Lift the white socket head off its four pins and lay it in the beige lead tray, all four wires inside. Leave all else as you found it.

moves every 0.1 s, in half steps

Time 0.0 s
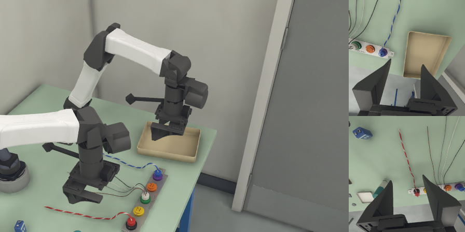C539 R446713431498600499526501596075 L496712495499600500527500596075

L500500500500500500469
L498500492
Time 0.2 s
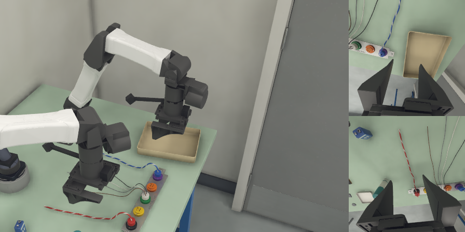C539 R446713431498600499526501596075 L496712494499600500527500596053

L498500478500500498500
L495500452499502496500
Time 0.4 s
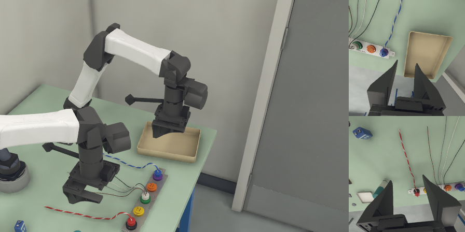C539 R446713431498600499526501596075 L496712493499600500527500596044

L491500422499504494500
L488504394499504494500
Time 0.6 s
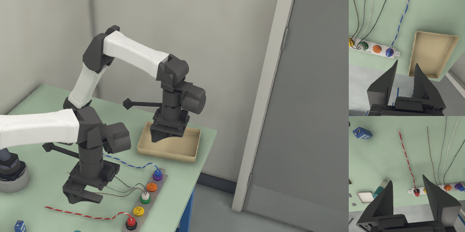C539 R446713431498600499526501596075 L495712486501600500528500596044

L484506373498504492500
L484510363498504492500
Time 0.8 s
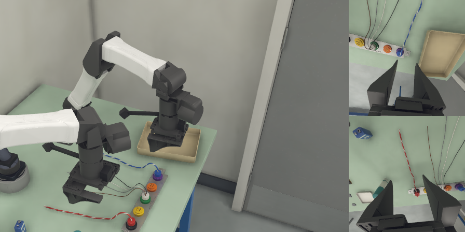C539 R446713431498600499526501596075 L494713475503600499529500596044

L486516362499506494500
L486526374499506496500
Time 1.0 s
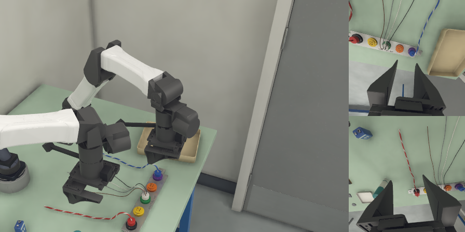C539 R446713431498600499526501596075 L493714463506600498531500595044

L484538387500506500500
L484544418502506502500
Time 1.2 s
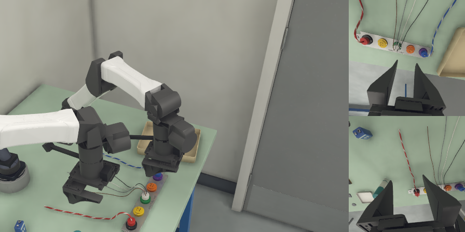C539 R446713431498600499526501596075 L492717453506600497533501595044

L490546449502506502500
L492536477
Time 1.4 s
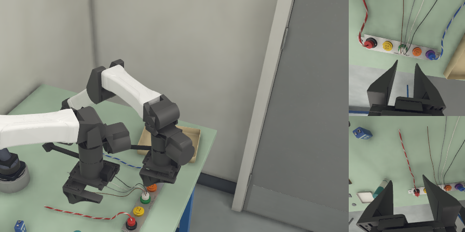C539 R446713431498600499526501596075 L491721450505600498535500594044

L498522488
hold
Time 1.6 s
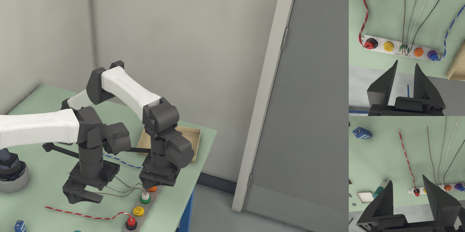C539 R446713431498600499526501596075 L491722449506600497535501594044

hold
hold
L495516497503500504500
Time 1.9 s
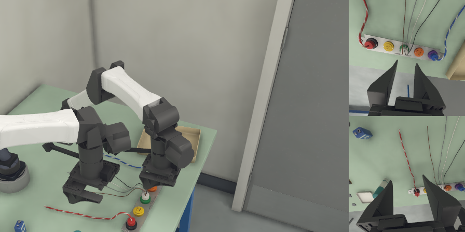C539 R446713431498600499526501596075 L491722449506600497535501594044

L491526494501500504500
L490536490501500504500
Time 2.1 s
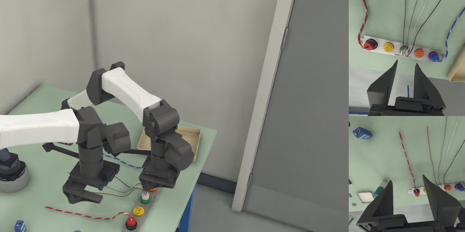C539 R446713431498600499526501596075 L490724448505600497535501594044

L488548490499500504500
L490548492499500504500
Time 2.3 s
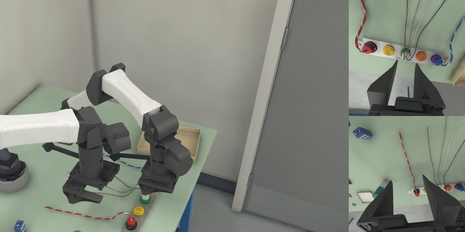C539 R446713431498600499526501596075 L489728447503600497535501594044

L493546495497500505500
L495534497
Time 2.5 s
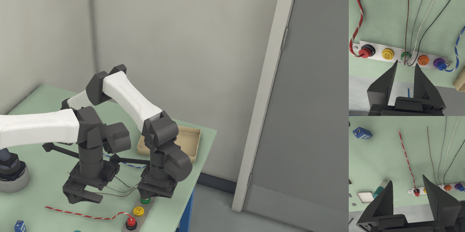C539 R446713431498600499526501596075 L489732447502600497535502594044

L495528495498502502500
L498516498
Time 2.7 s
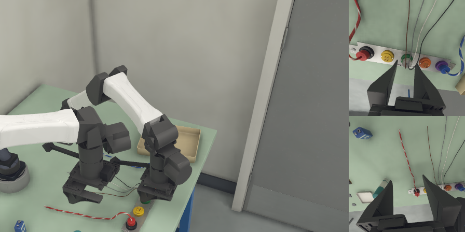C539 R446713431498600499526501596075 L489734447502600496535503594044

L502508500
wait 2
L498506498500500502471
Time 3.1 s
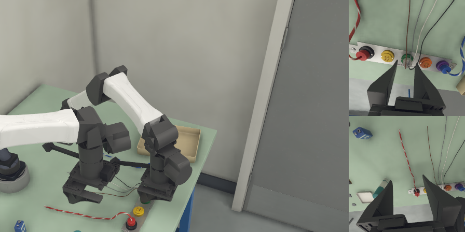C539 R446713431498600499526501596075 L489734447502600496535503593044

L498506500
hold
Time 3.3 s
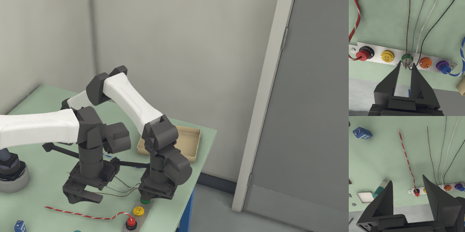C539 R446713431498600499526501596075 L489734447502600497535503594021

hold
hold
L498506498498500502493
hold
L495506497498500502504
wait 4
L498504498
L498502498
L495496497
L495488497
